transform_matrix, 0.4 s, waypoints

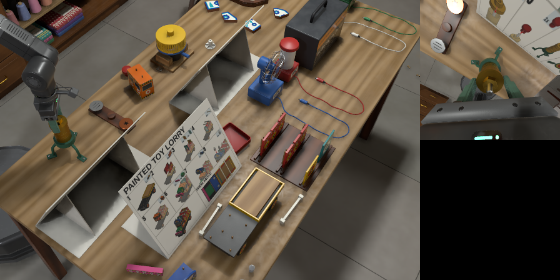R 475 -191 166, -1 0 -100, -1 -100 0, 61. Base. Camera 887 -1203 1379, 6 59 -80, 100 -9 0
matrix: 1.000 -0.010 -0.008 0.475 -0.010 -1.000 -0.003 -0.191 -0.008 0.003 -1.000 0.166; gripper: 0.061
base: 0.000 0.000 0.000

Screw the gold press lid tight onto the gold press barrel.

matrix: 0.994 0.113 -0.009 0.475 0.113 -0.994 -0.003 -0.190 -0.009 0.002 -1.000 0.166; gripper: 0.076
